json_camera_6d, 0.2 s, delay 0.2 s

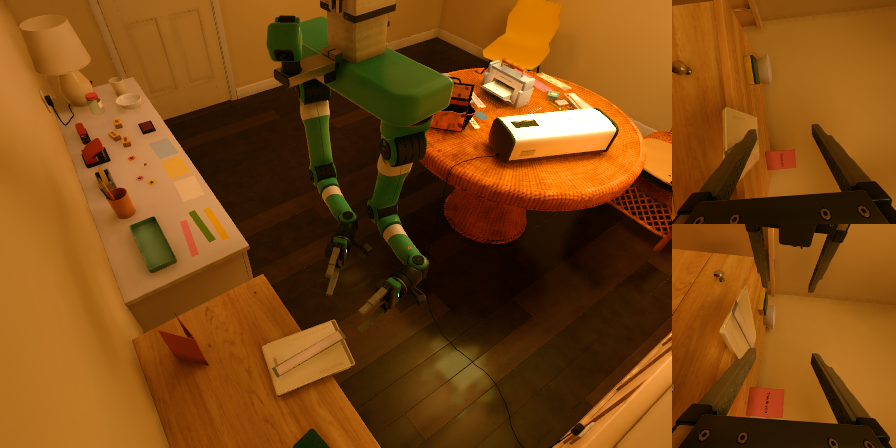R -18 167 1164, -24 70 -67, 0 -69 -73, 80. L 70 254 1082, -69 52 -50, 0 -69 -72, 80. Base. Camera 1980, 0 -69 -73
{"right": {"position": [-0.018, 0.167, 1.164], "rotation": [0.972, 0.171, -0.163, -0.001, -0.688, -0.725], "gripper": 0.080}, "left": {"position": [0.070, 0.254, 1.082], "rotation": [0.723, 0.497, -0.480, -0.003, -0.692, -0.722], "gripper": 0.080}, "base": [0.000, 0.000, 0.000]}

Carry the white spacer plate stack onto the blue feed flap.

{"right": {"position": [-0.018, 0.197, 1.195], "rotation": [0.972, 0.171, -0.163, 0.000, -0.688, -0.725], "gripper": 0.080}, "left": {"position": [0.070, 0.284, 1.113], "rotation": [0.723, 0.497, -0.480, -0.003, -0.692, -0.722], "gripper": 0.080}, "base": [0.000, 0.000, 0.000]}
